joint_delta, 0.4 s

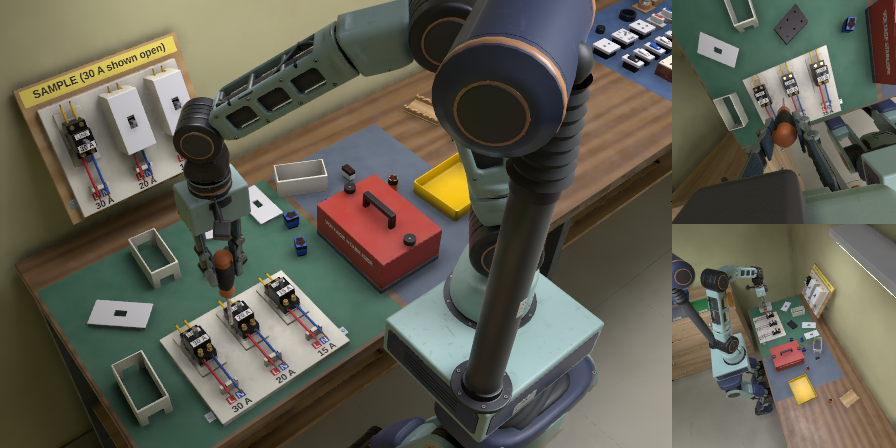R joints -45 15 4 110 -1 56 55, 319 322 1029, 0 0 -100, -10 -99 0, 32. Torso joints 365. Base. Camera -399 664 1920, 55 -44 -71, -62 -79 1

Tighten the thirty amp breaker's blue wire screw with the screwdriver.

R566511584488471504005468
